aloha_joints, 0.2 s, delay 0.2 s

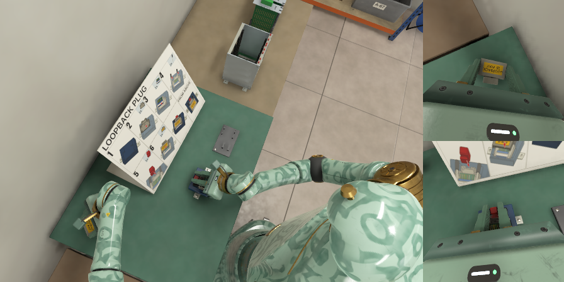R joints 32 8 -65 108 20 -86 -113, 443 80 47, 65 37 -66, 49 -87 0, 19. L joints 66 51 -77 86 78 -114 -23, 521 452 45, 9 57 -82, 99 -14 1, 57. Torso joints 333. Base. Camera 251 279 1075, 24 -29 -93, -61 -79 9
[1.159, 0.895, -1.347, 1.496, 1.361, -1.996, -0.404, 0.52, 0.563, 0.148, -1.140, 1.879, 0.357, -1.493, -1.968, 0.17, 0.333, 0.000, 0.000, 0.000]

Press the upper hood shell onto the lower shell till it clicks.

[1.289, 0.886, -1.481, 1.761, 1.839, -2.427, 0.276, 0.43, 0.575, 0.144, -1.081, 1.978, 0.454, -1.631, -1.971, 0.17, 0.332, 0.000, 0.000, 0.000]
